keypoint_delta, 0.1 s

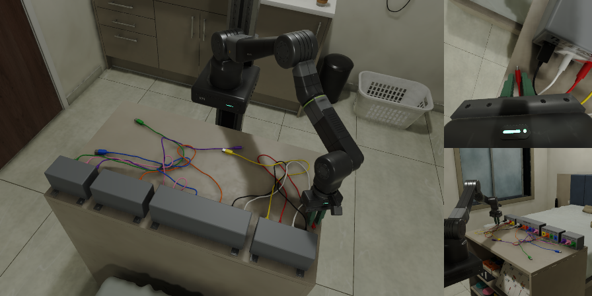R 356 864 501, 3 98 -17, -98 0 -18, 17. Base. Camera 1739, 5 74 67, 100 -7 0

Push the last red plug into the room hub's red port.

R501508499499500500499500500 B500500500
